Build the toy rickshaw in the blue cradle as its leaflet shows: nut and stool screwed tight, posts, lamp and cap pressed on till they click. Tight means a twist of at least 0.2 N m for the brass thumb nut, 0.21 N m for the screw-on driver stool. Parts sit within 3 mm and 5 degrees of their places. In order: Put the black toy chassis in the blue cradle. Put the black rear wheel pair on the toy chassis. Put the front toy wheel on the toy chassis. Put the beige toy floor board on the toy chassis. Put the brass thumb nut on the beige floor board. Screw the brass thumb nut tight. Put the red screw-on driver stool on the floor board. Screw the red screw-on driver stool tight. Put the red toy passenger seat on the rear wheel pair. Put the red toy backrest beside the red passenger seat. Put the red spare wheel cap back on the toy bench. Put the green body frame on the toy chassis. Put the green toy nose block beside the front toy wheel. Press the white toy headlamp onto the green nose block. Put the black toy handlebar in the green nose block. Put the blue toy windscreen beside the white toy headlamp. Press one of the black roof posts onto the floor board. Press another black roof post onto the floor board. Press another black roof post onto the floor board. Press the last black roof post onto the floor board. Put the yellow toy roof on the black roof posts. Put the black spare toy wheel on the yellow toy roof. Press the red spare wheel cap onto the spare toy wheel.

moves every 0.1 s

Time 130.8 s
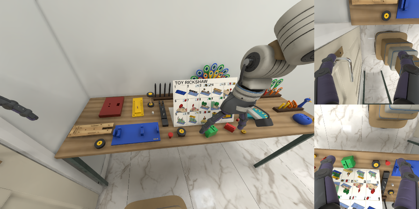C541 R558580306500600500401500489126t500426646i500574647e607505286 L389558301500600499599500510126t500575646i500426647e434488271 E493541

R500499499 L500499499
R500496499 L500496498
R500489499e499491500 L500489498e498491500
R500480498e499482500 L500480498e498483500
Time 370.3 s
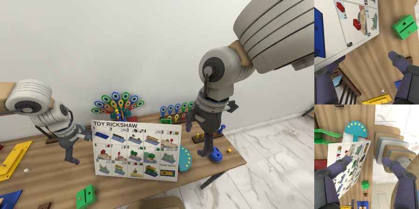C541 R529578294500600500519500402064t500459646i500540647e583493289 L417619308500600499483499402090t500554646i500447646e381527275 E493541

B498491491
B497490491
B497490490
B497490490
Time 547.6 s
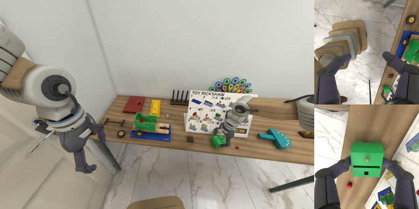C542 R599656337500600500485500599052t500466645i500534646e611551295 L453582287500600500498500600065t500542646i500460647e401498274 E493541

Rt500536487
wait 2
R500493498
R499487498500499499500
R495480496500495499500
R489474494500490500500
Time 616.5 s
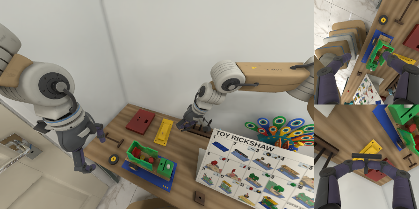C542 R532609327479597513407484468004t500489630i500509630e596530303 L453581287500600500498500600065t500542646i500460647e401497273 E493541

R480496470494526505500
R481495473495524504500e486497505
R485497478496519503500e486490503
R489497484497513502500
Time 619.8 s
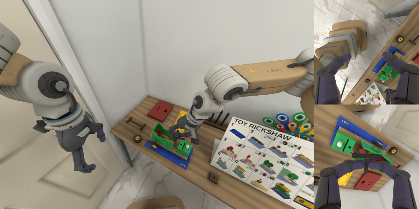C542 R524608317478596514403477504004t500489630i500509631e591527305 L453580287500600500498500600065t500542646i500460647e401497273 E493541

R502500499500510507500
R503501500500513509500
R504501500499516511500
R504502500499517513500
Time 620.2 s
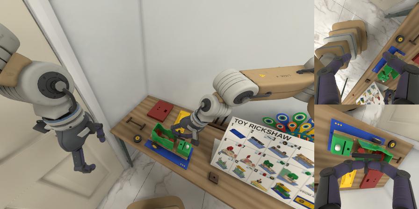C542 R525609317469593518408466521004t500489630i500509631e598531303 L453580287500600500498500600065t500542646i500460647e401497273 E493541

R503502500498517514500
R503502500497517514500
R504501500497517514500
R504501500497516514500
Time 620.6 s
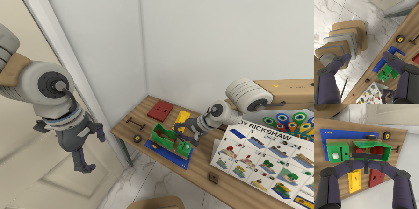C542 R526610318457587524424451543004t500489630i500509631e609538297 L453580287500600500498500600065t500542646i500460647e401497273 E493541

R503502500496516515500
R503502501495515515500
R503501501495515515500
R503501500495515515500
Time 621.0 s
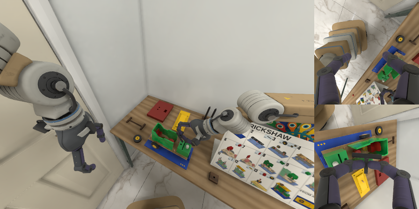C542 R527611319446578530447440561004t500489630i500509630e618545290 L453580287500600500498500600065t500542646i500460647e401497273 E493541

R503502500494514515500
R503502500493513516500
R503502501493513516500
R504502501493513516500
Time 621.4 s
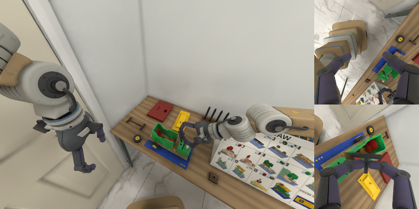C542 R528612320436569535474438575004t500489630i500509630e625551281 L453580287500600500498500600065t500542646i500460647e401497273 E493541

R503502501493512516500
R503502500492511517500
R503502500491511517500
R503502500491510517500
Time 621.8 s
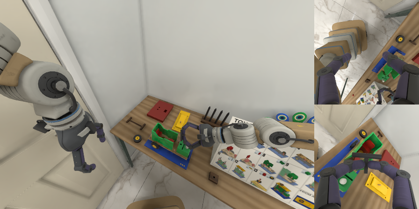C542 R529613321428557539501445583004t500489630i500509630e630555273 L453580287500600500498500600065t500542646i500460647e401497274 E493541

R502502500491510517500i500496498e504505491
R502502500491509517500t500503498i500495498
R502501501491509517500
R503502501490508517500
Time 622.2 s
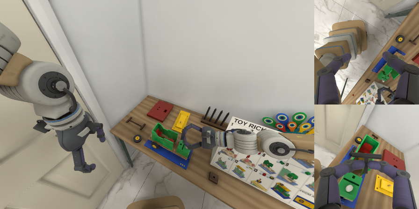C541 R530614321421544542524459588004t500489630i500509631e631558269 L453580287500600500498500600065t500542646i500460647e401497274 E493541

R503502500489507518500i500495497
R502502500490507518500
R502503500489506518500
R502503501489505517500
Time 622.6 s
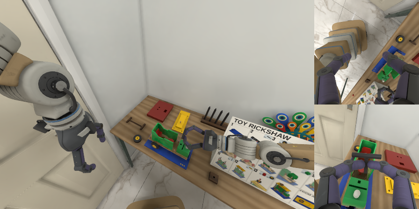C541 R532615322416530545541482590004t500489630i500509630e631562267 L453580287500600500498500600065t500542646i500460647e401497274 E493541

R501504501491504515500
R501507500493504512500
R500511499495502507500
R500515499498501504500
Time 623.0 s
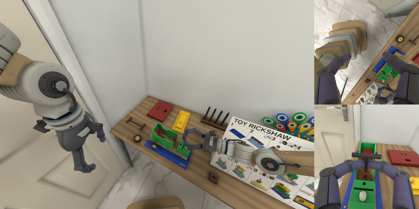C541 R532618322413520546547500589004t500489630i500509630e629567267 L453580287500600500498500600065t500542646i500460647e401497274 E493541

R499516499
R499516499
R499512499
R499508499
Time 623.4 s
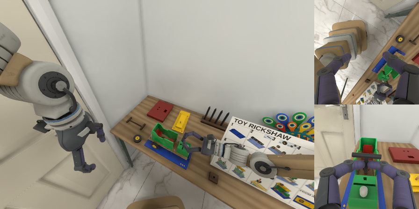C541 R532625323413519546547500588004t500489630i500509630e627571268 L453580287500600500498500600065t500542646i500460647e401497274 E493541

hold
hold
hold
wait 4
R499500499
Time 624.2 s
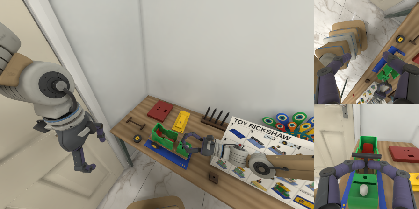C541 R532626323413519546547500588004t500489630i500509630e626572268 L453580287500600500498500600065t500542646i500460647e401497274 E493541

R498502499500500501500
R497504499501499502500
R496505499501499502500
R497506499501500502500
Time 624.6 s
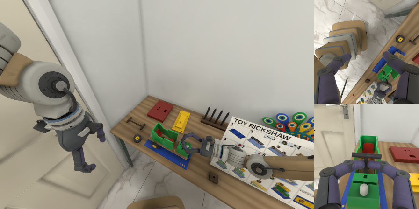C541 R532628323412517545546501589004t500489630i500509630e625574268 L453580287500600500498500600065t500542646i500460647e401497274 E493541

R498505499501500501500
R499504499
R499504500
R499503499
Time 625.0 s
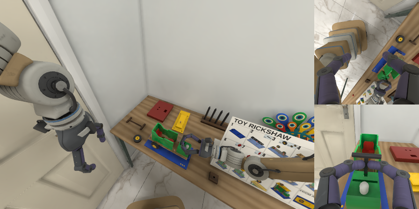C541 R531630323412515545546500589004t500489630i500509630e624577269 L453580287500600500498500600065t500542646i500460647e401497274 E493541

R499502499
hold
hold
hold
R499500498
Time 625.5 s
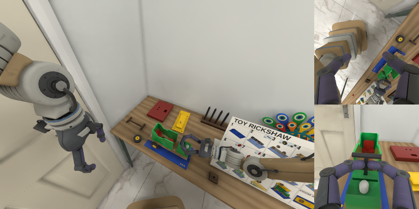C541 R531631323412516545546500589004t500489630i500509630e623577269 L453580287500600500498500600065t500542646i500460647e401497274 E493541

R499501498499499499500
hold
R500499499499500499500
hold
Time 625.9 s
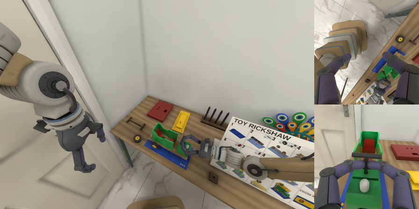C542 R531632323412517545546501589004t500489630i500509630e623577269 L453580287500600500498500600065t500542646i500460647e401497274 E493541

hold
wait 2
R499499500500499499500
hold
hold
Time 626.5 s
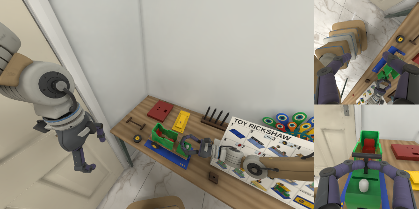C542 R531632323412518544545501589004t500489630i500509630e623576269 L453580287500600500498500600065t500542646i500460647e401497274 E493541

R499499499
R499500499
hold
R499500499
hold
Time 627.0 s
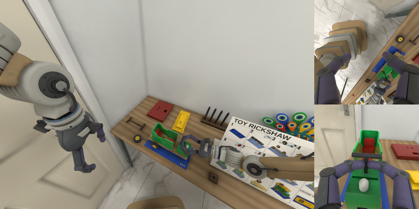C541 R531633323412518544545501589004t500489630i500509630e623577269 L453580287500600500498500600065t500542646i500460647e401497274 E493541

R499500499
hold
hold
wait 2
R499499499
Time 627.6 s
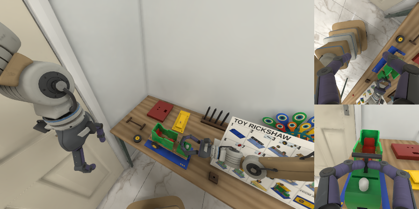C541 R531633323412518544545501589004t500489630i500509630e623577269 L453580287500600500498500600065t500542646i500460647e401497274 E493541

R499500499
R499501498
R499501498
R500502499
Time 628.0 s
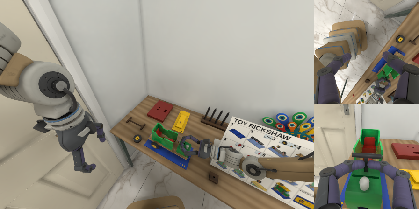C541 R531634323412518544545501589004t500489630i500509630e623578269 L453580287500600500498500600065t500542646i500460647e401497274 E493541

R500502499
R500502499e497501504
R499502499
R499502499
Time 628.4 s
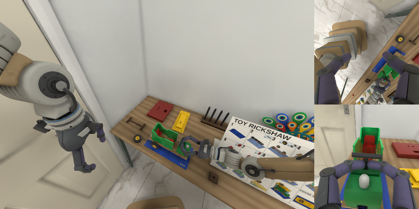C542 R531636323412518544545501589004t500489630i500509630e622578270 L453580287500600500498500600065t500542646i500460647e401497274 E493541

R499502499
R499501499
R499501499
R499501499
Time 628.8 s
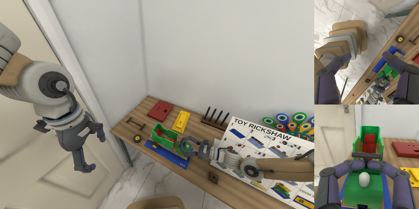C541 R531637323412518544545501589004t500489630i500509630e621579270 L453580287500600500498500600065t500542646i500460647e401497274 E493541

hold
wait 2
R500499499499500500500
hold
R499499499
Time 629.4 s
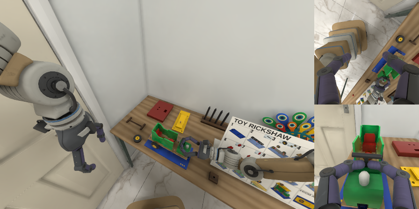C541 R531637323412518544545502589004t500489630i500509630e621579270 L453580287500600500498500600065t500542646i500460647e401497274 E493541

R499500499
hold
hold
Rt500502499i500496498
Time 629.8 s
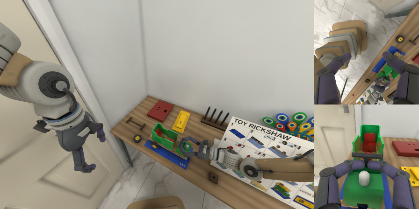C541 R531637323412518544545502589004t500489630i500509630e621579270 L453580287500600500498500600065t500542646i500460647e401497274 E493541

Rt500501500i500498499
Rt500499500i500501500
Rt500497500i500503500
Rt500495500i500505500
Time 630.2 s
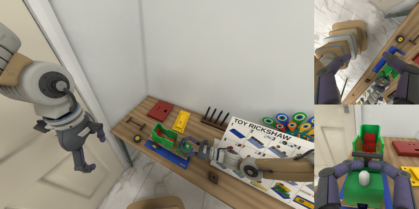C541 R531637323412518544545502589007t500487630i500511631e621579270 L453580287500600500498500600065t500542646i500460647e401497274 E493541

Rt500484501i500517500
Rt500482501i500519500
Rt500484500i500517499
Ri500511499
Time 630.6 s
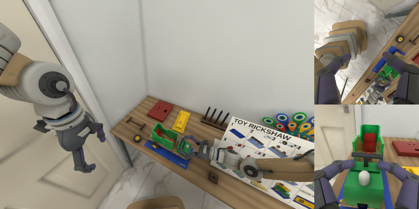C541 R531637323412518544545502589044t500468631i500529630e621579270 L453580287500600500498500600065t500542646i500460647e401497274 E493541

Rt500498499i500501500
Rt500503500i500496501
R499498499t500504500i500496501
R500497498t500504500i500495500
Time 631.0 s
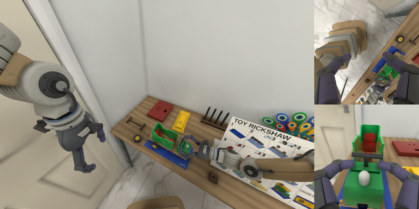C541 R531637323412518544545502589041t500470630i500528631e621579270 L453580287500600500498500600065t500542646i500460647e401497274 E493541

R501497498t500505500
R503497497t500503499i500497499
R505497495t500504499i500495498
R506496494t500500499i500499500
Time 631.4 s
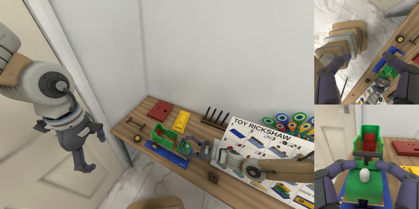C542 R533637322412518544545502589032t500474629i500523629e622578269 L453580287500600500498500600065t500542646i500460647e401497274 E493541

R506493495t500502499i500496499
R505490496t500500501i500502501
R503485497
R501481498
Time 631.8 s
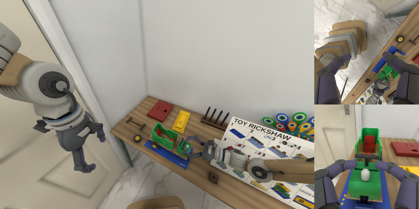C541 R535632320412518544545502589033t500474630i500524630e625575268 L453580287500600500498500600065t500542646i500460647e401497274 E493541

R499476499
R499475499
R499478499
R499483499
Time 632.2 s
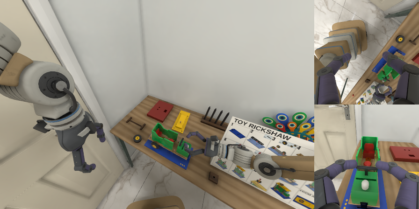C541 R535624320412518544545502589034t500474630i500525630e628570266 L453580287500600500498500600065t500542646i500460647e401497274 E493541

R499490499
hold
hold
hold
R499494499
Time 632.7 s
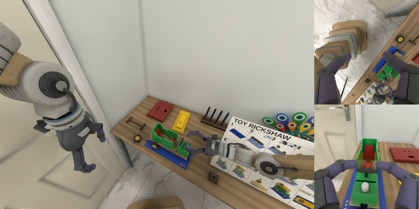C541 R535622320412518544545502589034t500474630i500525630e629568266 L453580287500600500498500600065t500542646i500460647e401497274 E493541

R499488498
R499483499503499497500
R499481499507497492500
R500482499513495484500
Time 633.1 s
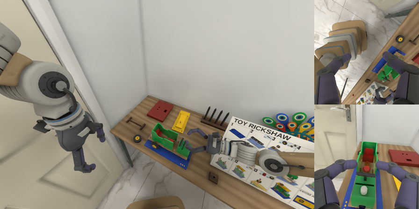C541 R535617320412521543543496590034t500474630i500525630e631564265 L453580287500600500498500600065t500542646i500460647e401497274 E493541

R500487499519493477500
R499490499522489472500
R498492499523486470500
R499493499523484470500e500482509
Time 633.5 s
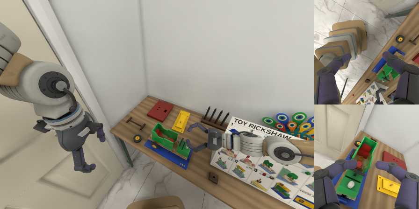C541 R535614320418540540522457588034t500474630i500525630e633557265 L453580287500600500498500600065t500542646i500460647e401497274 E493541

R499494499522482470500
R499494499521480471500
R498494499520478471500
R498494499519477472500
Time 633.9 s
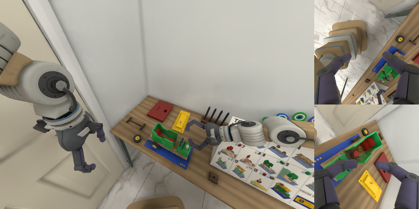C541 R535612320428561534477433570034t500474630i500525630e632551270 L453580287500600500498500600065t500542646i500460647e401497274 E493541

R498493500517475472500
R498494499515474473500
R497494499514473473500
R497494499513471474500
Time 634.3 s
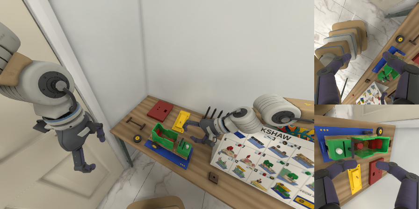C542 R536611320444578527431438536034t500474630i500525630e625546282 L453580287500600500498500600065t500542646i500460647e401497273 E493541

R497495499511469475500
R497495498509468476500e465474532
R497495499507468477500
R497495499505466478500
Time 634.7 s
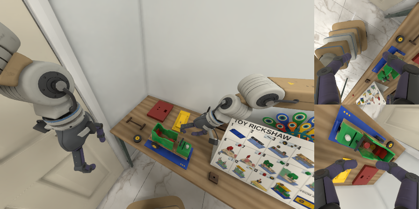C542 R536609320463591518407464491034t500474630i500525630e613536294 L453580287500600500498500600065t500542646i500460647e401497273 E493541

R497495498504466479500
R497495498502465480500e458473519
R497495498500465481500e456465514
R498495499499465482500e455467510
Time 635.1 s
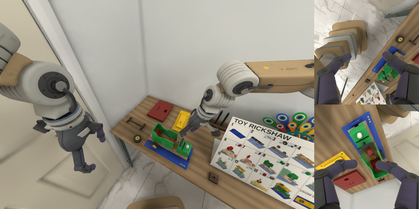C542 R536608320483598507417490445034t500474630i500525630e597525302 L453580287500600500498500600065t500542646i500460647e401497273 E493541

R498496499498467484500e457473507
R499497499497474488500e464478503
R499497499497483492500
R500498499499492496500
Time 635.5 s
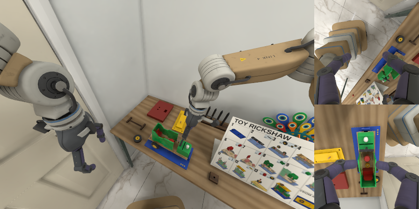C542 R536607320499600500442500418034t500474630i500525630e584516304 L453580287500600500498500600065t500542646i500460647e402497273 E493541

hold
R501499499
R501499499500500500500
hold
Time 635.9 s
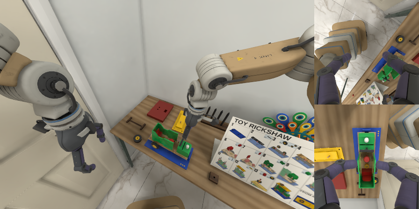C542 R536607320501600500444501417034t500474630i500525630e582515304 L453580287500600500498500600065t500542646i500460647e401497273 E493541

hold
hold
hold
R500499498
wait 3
Rt500498502i500502502
Rt500491509i500512511
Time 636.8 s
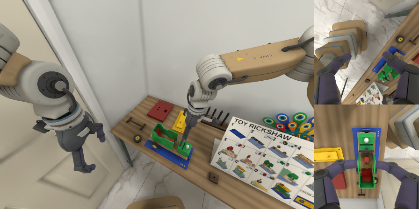C542 R536607320501600500444501417036t500473631i500526632e582516304 L453580287500600500498500600065t500542646i500460647e401497273 E493541

Rt500471517i500530517
Rt500460514i500537514
Rt500467507i500532506
hold
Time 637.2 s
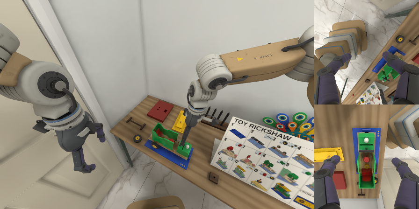C542 R536607320501600500444501417116t500433648i500565648e582516304 L453580287500600500498500600065t500542646i500460647e402497273 E493541

Rt500490498
Ri500507499
Rt500497499i500505499
Rt500498500
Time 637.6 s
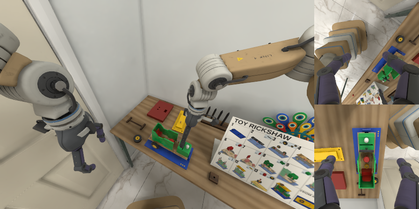C542 R536607320501600500444501417126t500426646i500574647e582516304 L453580287500600500498500600065t500542646i500460647e402497273 E493541

Rt500499500
R501502498t500512500i500488500
R501507498t500512500
R500511499t500511500i500489500
R500512499t500507499i500489499
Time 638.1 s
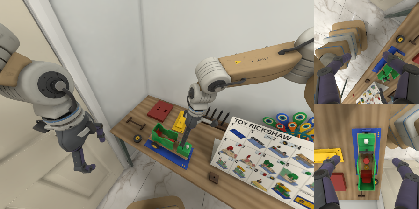C542 R536610320501600500444501417108t500437646i500562647e582517304 L453580287500600500498500600065t500542646i500460647e401497273 E493541

R500509499t500506500i500489500
Rt500505500i500488500
Rt500506500i500488500
Rt500507500i500490500
